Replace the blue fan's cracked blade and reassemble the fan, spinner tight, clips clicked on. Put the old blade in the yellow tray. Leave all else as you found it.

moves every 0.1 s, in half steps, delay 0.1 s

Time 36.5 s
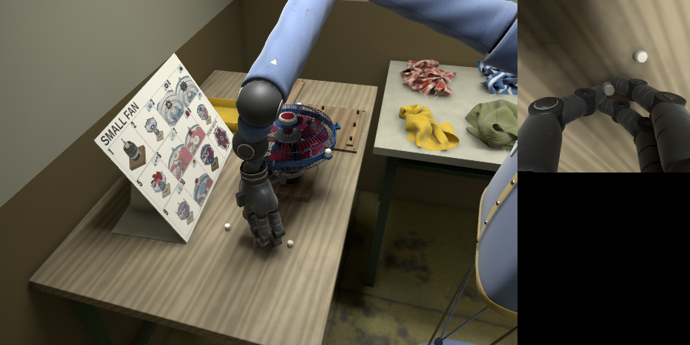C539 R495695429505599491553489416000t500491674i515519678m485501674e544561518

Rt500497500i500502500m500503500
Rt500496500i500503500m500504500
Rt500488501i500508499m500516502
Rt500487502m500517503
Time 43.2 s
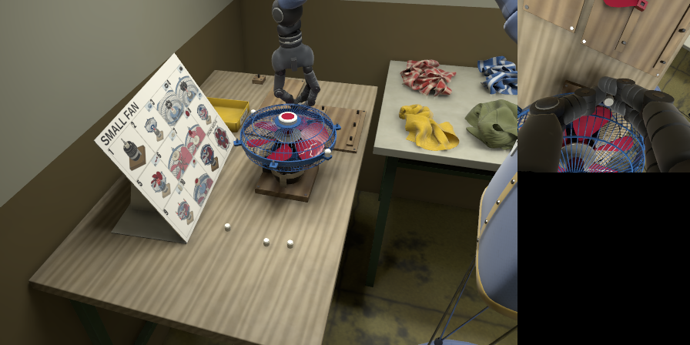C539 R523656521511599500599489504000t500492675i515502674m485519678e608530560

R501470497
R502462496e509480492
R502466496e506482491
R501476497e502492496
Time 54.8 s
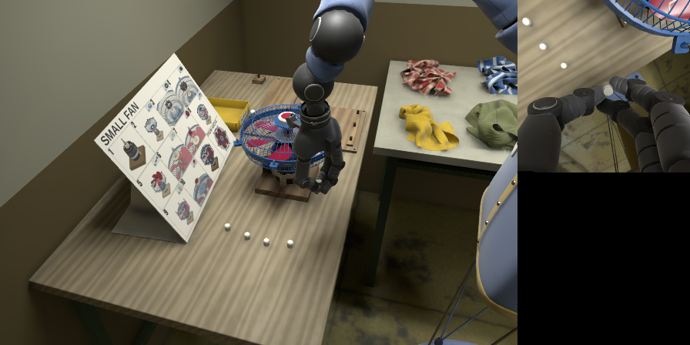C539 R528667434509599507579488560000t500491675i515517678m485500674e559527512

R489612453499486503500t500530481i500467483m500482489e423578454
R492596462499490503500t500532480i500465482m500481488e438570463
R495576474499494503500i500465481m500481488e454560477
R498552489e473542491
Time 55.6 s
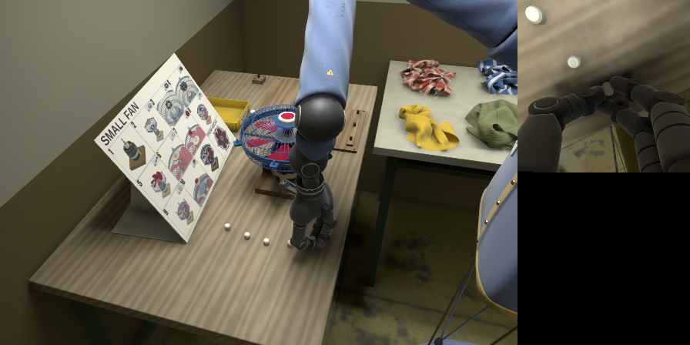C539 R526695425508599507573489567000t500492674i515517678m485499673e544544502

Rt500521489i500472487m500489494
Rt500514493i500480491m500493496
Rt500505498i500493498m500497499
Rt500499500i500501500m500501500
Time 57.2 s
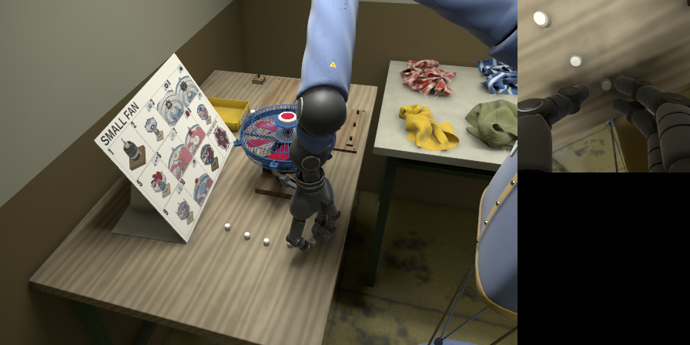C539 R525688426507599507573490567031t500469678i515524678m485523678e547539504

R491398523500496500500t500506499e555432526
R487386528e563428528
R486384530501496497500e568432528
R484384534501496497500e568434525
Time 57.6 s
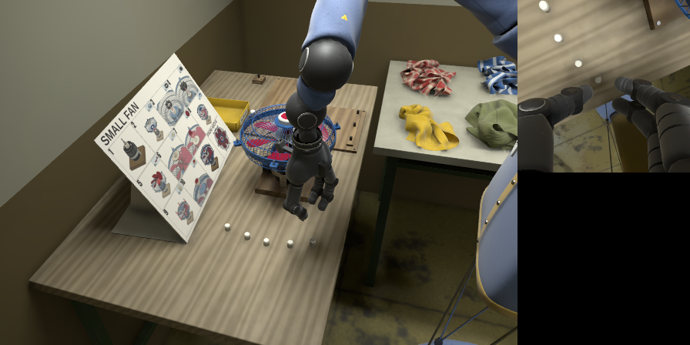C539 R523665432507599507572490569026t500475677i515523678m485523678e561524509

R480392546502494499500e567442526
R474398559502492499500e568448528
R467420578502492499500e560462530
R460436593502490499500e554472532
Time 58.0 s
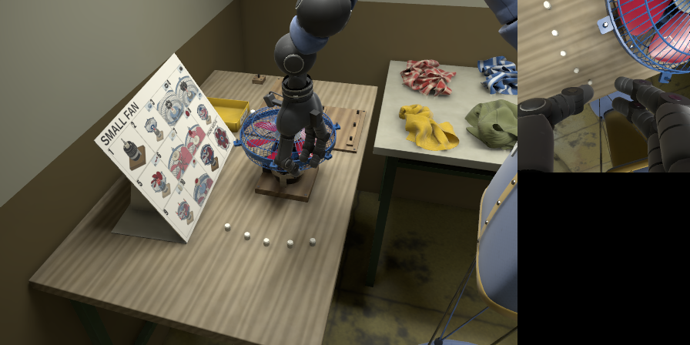C539 R517644445507599507568490573026t500475677i515523678m485523678e576513516

R456452602502488499500e545482533
R456466605502488499500e536490529
R453478609503488501500e529494527
R453486609503486501500e521500525
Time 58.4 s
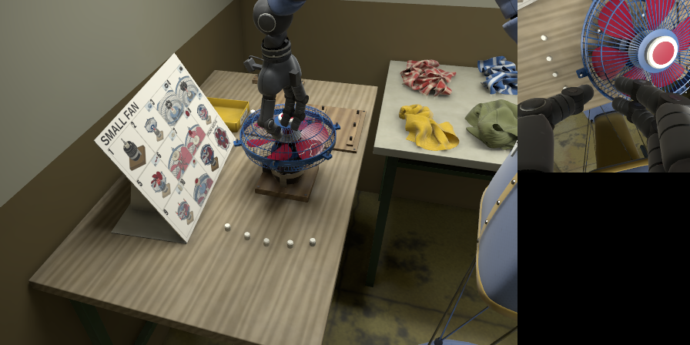C539 R508636468507599507561490578026t500475677i515523678m485523678e584510523

R454492610503486501500e515506524
R454498610503488501500e509508521
R453506609504488502500e497532540
R455518607504486502500e488546548
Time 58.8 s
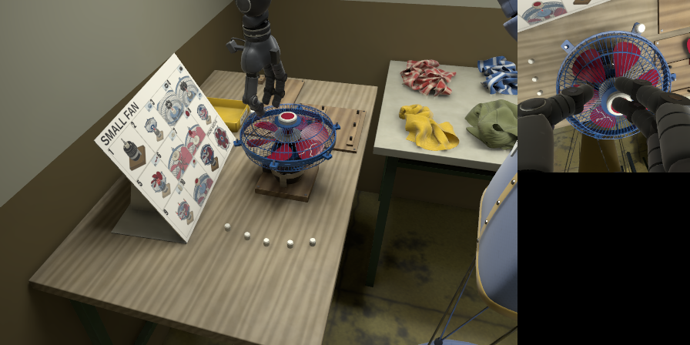C539 R498636491506599508553490584026t500475677i515523678m485523678e587512529

R460540600503488501500
R462552586503490501500
R476550558503492501500e477550531
R485538536e482554538
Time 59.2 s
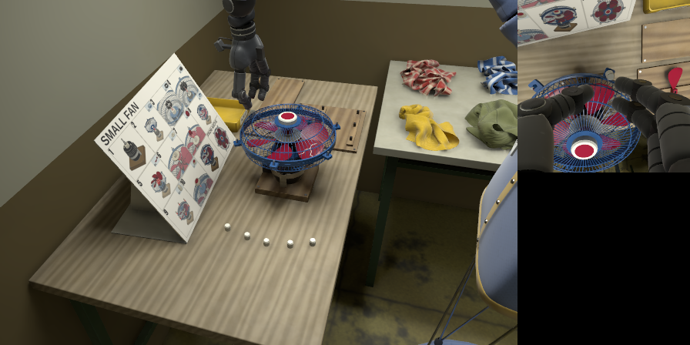C539 R490645510506599508547490588026t500475677i515523678m485523678e583522536

R494522516e488538526
hold
hold
hold
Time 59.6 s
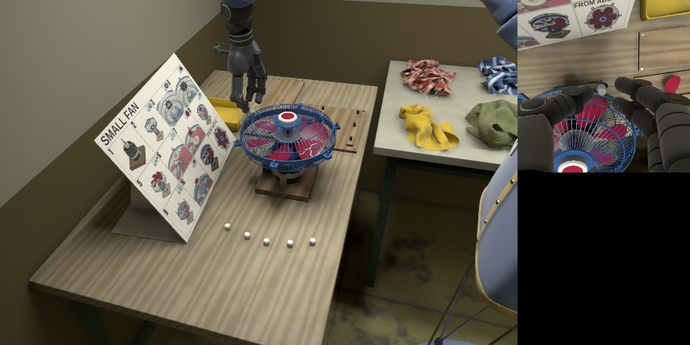C539 R489648513505599509546490588026t500475677i515523678m485523678e582526539

R501516494501498502500
R500534493
R500538496
R500528496
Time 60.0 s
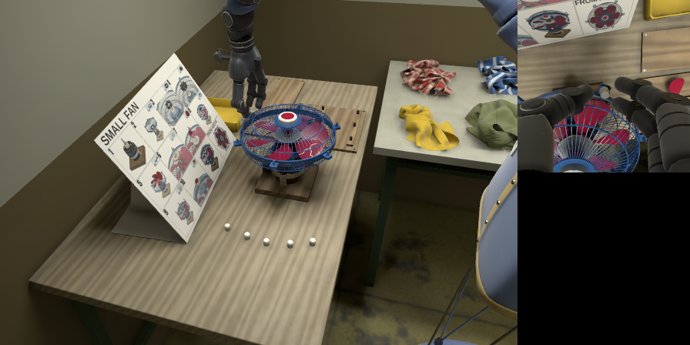C539 R489654512505599509546489588026t500475677i515523678m485523678e581529541

R502516496
hold
hold
hold
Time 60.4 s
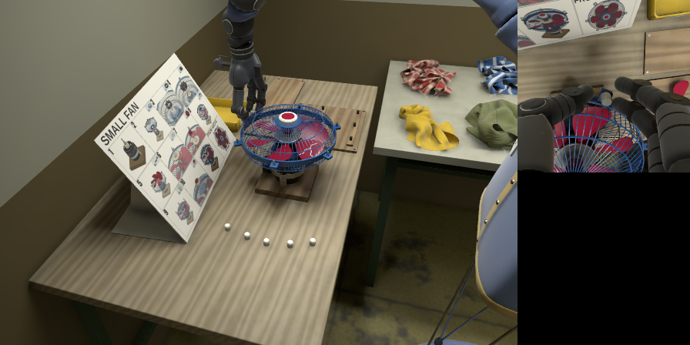C539 R489656512504599509546490588025t500476677i515523678m485523678e580530541

Rt500505500i500495500m500496500
hold
Rt500505500m500496500
Rt500505500i500495500m500496500
Rt500505500i500495500m500495500
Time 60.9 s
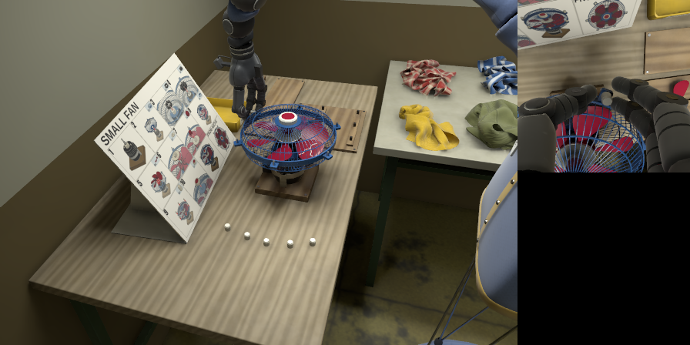C539 R489656512505599509546490588016t500481677i515519678m485520678e580530541

Rt500505500m500501500
Rt500505500i500495500m500501500
Rt500505500i500495500
Rt500505500i500495500
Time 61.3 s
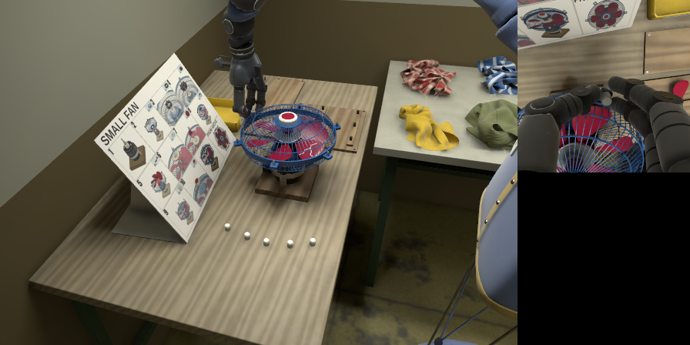C539 R489656512505599509546490588007t500487677i515513678m485520678e580530541

Rt500500499i500495500
Rt500502499i500499500m500498500
Rt500516492i500490495m500487495
Rt500530483i500480489m500476490
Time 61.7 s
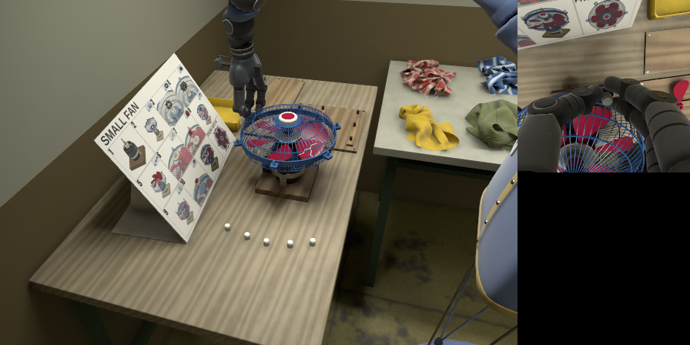C539 R489656512505599509546490588004t500488677i515509678m485520678e580530541

Rt500538475i500473484m500468484
Rt500531480i500481489m500470486
Rt500533478i500480488m500467484
Rt500532478
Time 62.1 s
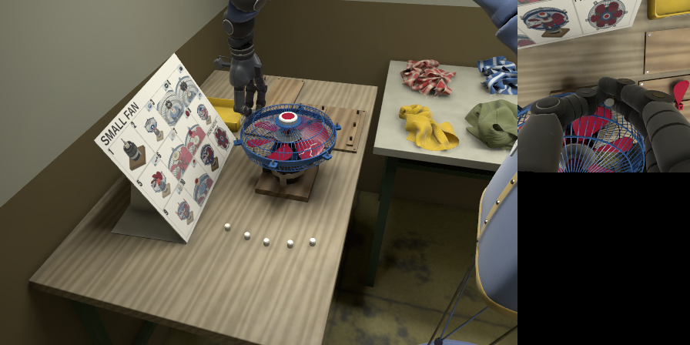C539 R489657512505599509545489588000t500494674i515501674m485519678e580530541

Rt500531480i500481489
Rt500526484i500485492m500472487
Rt500521488i500489494m500476489
R501488497t500516492i500493497m500480492
R501474497t500513494i500495498m500483493
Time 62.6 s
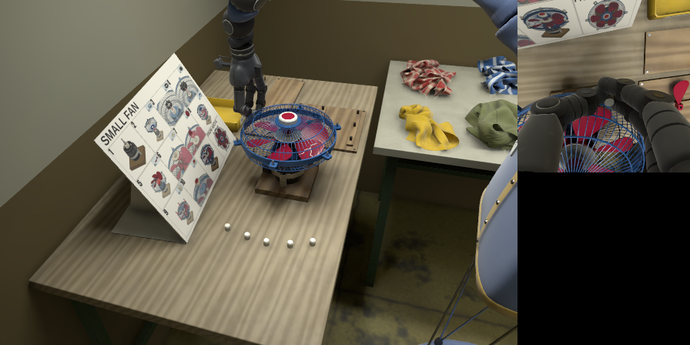C539 R489656512505599510546489588000t500493675i515502674m485519678e580530541

R501464497t500516492i500493497m500481493
R502464496t500514493i500494497m500483493
R501472497
hold
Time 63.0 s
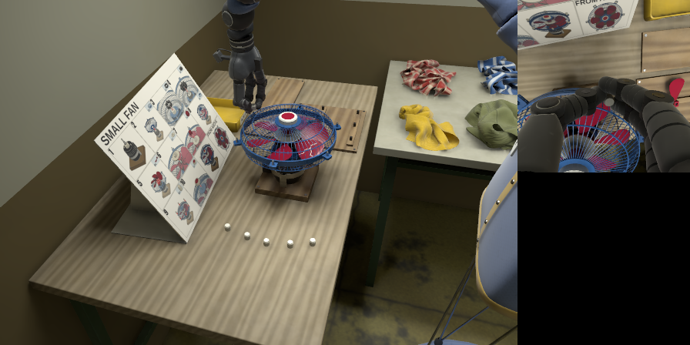C539 R489650512504599509546490588000t500493675i515502675m485519678e582527540

hold
R501498497
hold
R505486490
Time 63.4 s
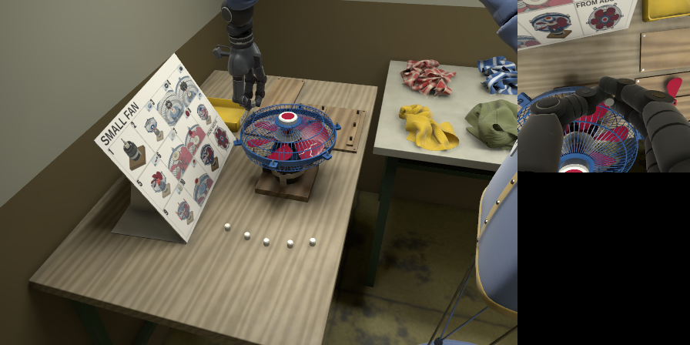C539 R489649512505599509546490588000t500493675i515502675m485519678e582527540

R514468477
R526448455500498500500
R538436430500496500500e519460478
R549440409500494500500t500516492i500492496m500480492
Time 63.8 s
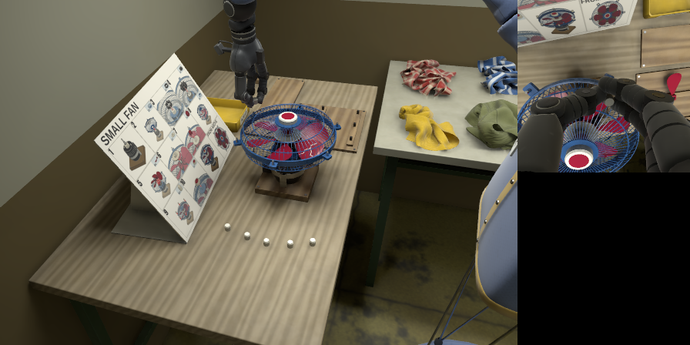C539 R492642506504599509545490589000t500493675i515502675m485519678e586521538

R558456394500494500500t500520489i500489494m500477490
R562478389501494497500t500523487i500487493m500474489
R563492388499492498500t500527484i500484491m500471487e498484478
R564502385499492498500t500530481i500481489m500468484
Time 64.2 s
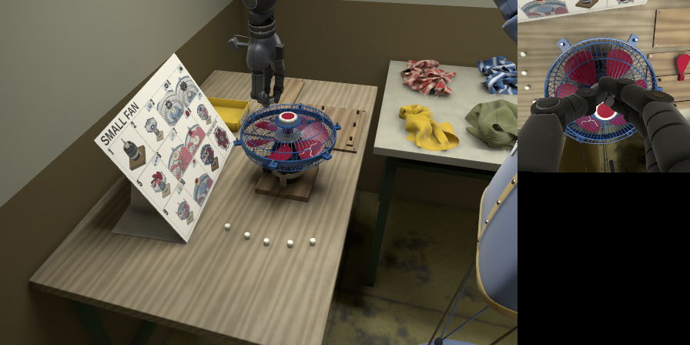C539 R505635484503599511541489591000t500493675i515502674m485519678e588514533

R565510387499494498500t500532478i500479487m500465482
R565520387498494497500i500479488
R563528388496494498500t500532479e467506474
R560540390496494498500e458510468
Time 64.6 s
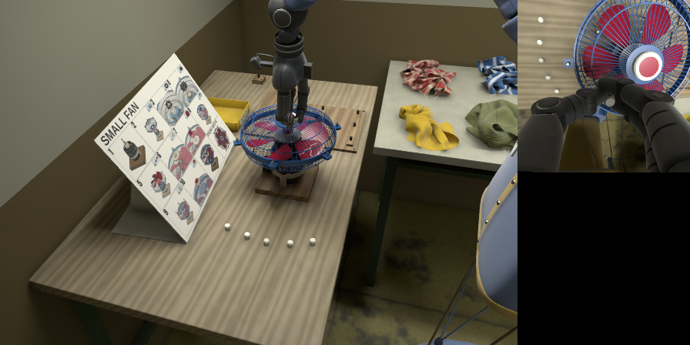C539 R518638461503599511536489593000t500494674i515501674m485519678e583513526

R559552396499494498500e448520464
R554570406499494498500e437534465
R546588420497496499500e429546467
R536604434497496499500e422558472
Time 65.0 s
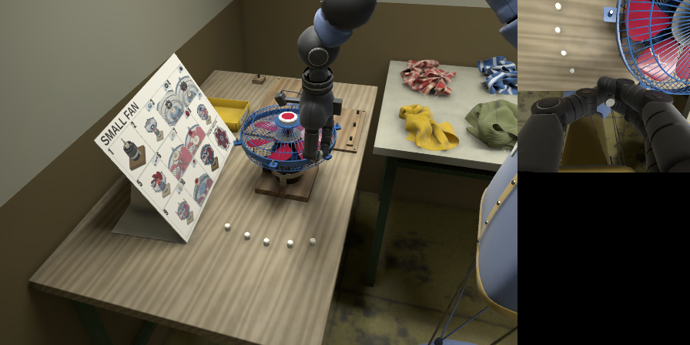C539 R530650441503599512532488594000t500494674i515501674m485519678e571518517

R529614448e419570471
R521618463497498499500e423580476
R515622479e428586484
R508614490e439584490
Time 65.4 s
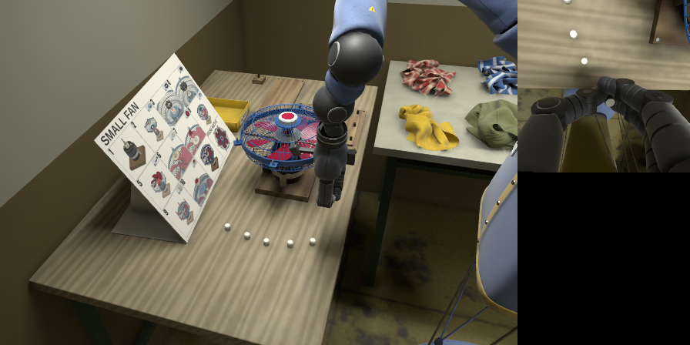C539 R535675431503599511530489595000t500494674i515501674m485519678e554533510

R506592494e452572493
R504566495e467552497
R502542496
R501522497t500531480m500464481
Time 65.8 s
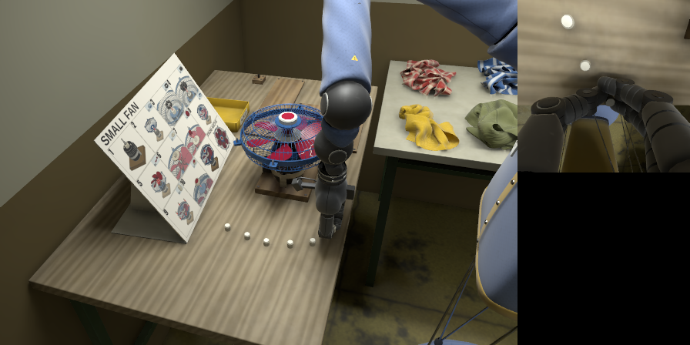C539 R535693431503599510530489595000t500494674i515501674m485519678e546545508

Rt500529482i500481489m500466482
Rt500524486i500485492m500469485
Rt500520490i500489494m500473488
Rt500515493i500493496m500477490
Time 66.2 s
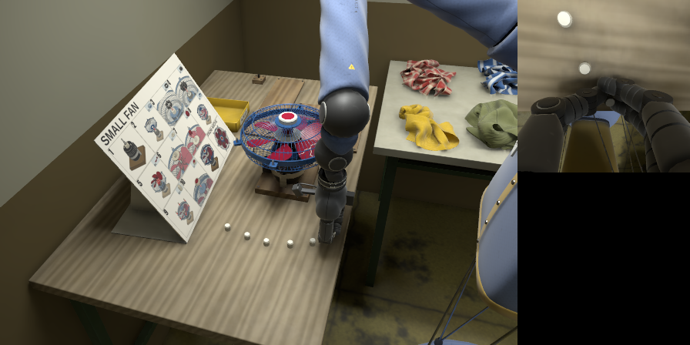C539 R535695431503599510530490595000t500494675i515501674m485519678e545546508

Rt500508497i500496498m500488496
Rt500501500i500499500m500499500
Rt500499500i500501500m500501500
Rt500498499i500502499m500502499
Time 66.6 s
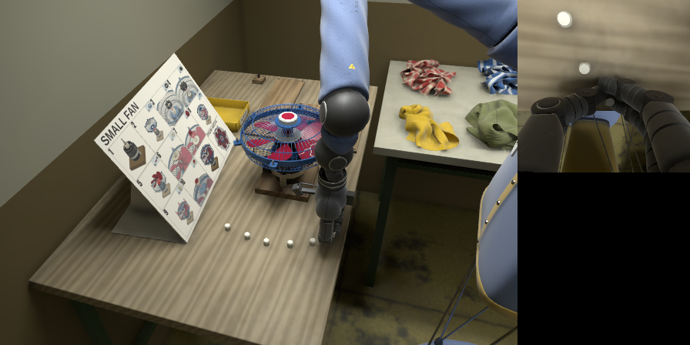C539 R535695431503599510530490595000t500493675i515502675m485521679e545546508

Rt500496499i500503499m500502499
Rt500489500i500512501m500506499
Rt500485501i500517503m500510499
Rt500485502i500516503m500507500
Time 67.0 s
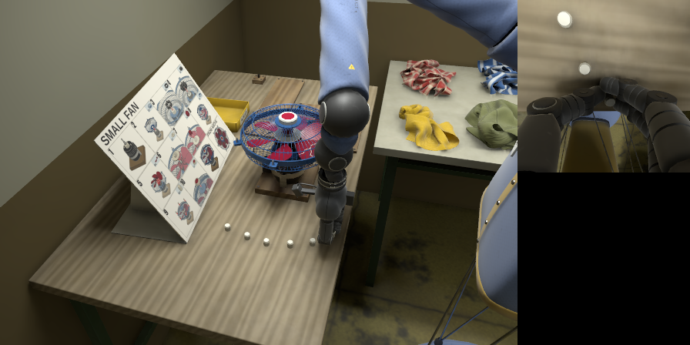C539 R535695431503599510530490595007t500488674i515509675m485526678e545546508

Rt500487503i500510503m500501501
Rt500489503i500506501m500496500
R501492497t500489503i500503501m500493500
R501474497m500494500
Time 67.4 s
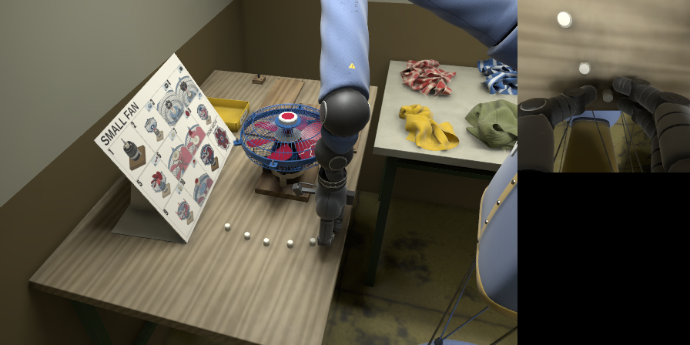C539 R535695431503599510530490595025t500478675i515522678m485528678e546545508

R501446497t500495502
R502418499500502500500t500503500
R499396503500508500500t500505499e555430519
R495382508501514502500t500505499
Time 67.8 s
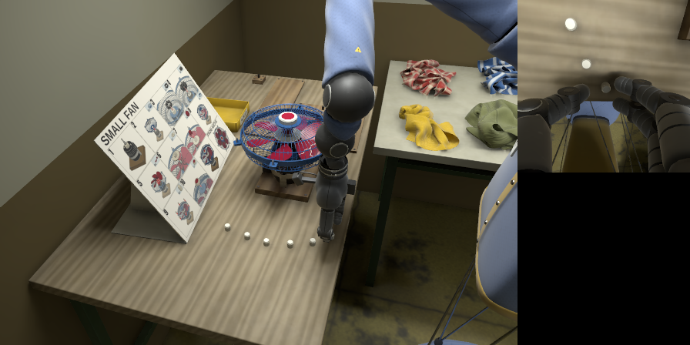C539 R535682431503600510531490595030t500471677i515523678m485524678e554534511

R490376518501528502500
R486378533499548503500e578442552
R479392549499566506500e579456561
R477408557499576506500e571474562
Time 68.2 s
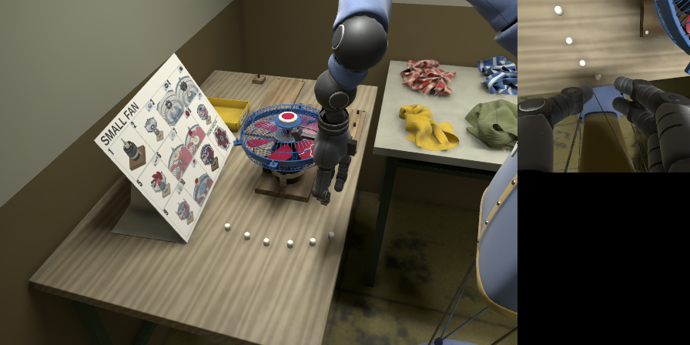C539 R533656437502600509555492583026t500475677i515523678m485523678e571521521

R477432560499580506500e557490559
R476450558499582506500e545502555
R477464560500582504500e538508552
R477468560499582503500e536512548
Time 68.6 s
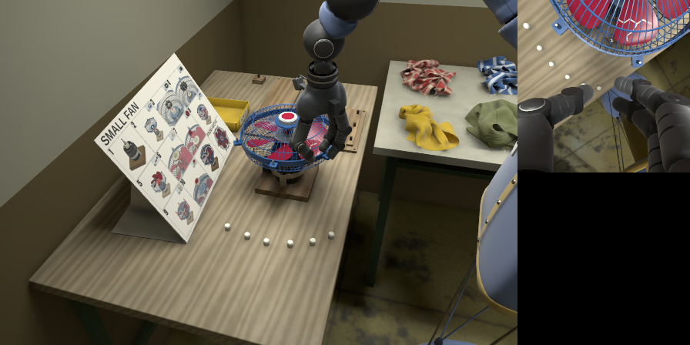C539 R528643450502600505592496538026t500475677i515523678m485523678e582520533

R477468560499582503500e536514548
R478472559499582503500e534516545
R477476560500582504500e535506537
R478480559500582504500e542486521
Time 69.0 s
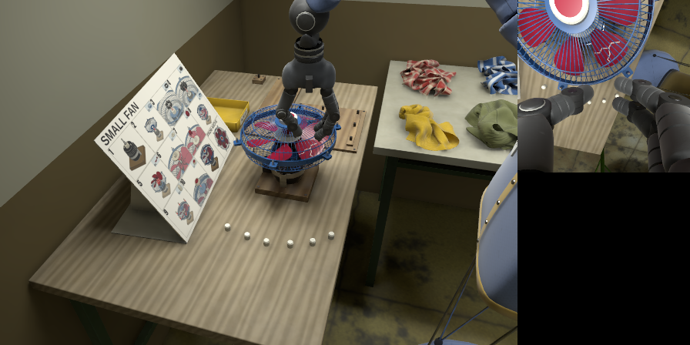C539 R523637463502600502597498478026t500475677i515523678m485523678e590522542

R477482557499582503500e538492523
R477488557498580501500e526514533
R477494560498582501500e519528540
R478500562498582501500e518530539
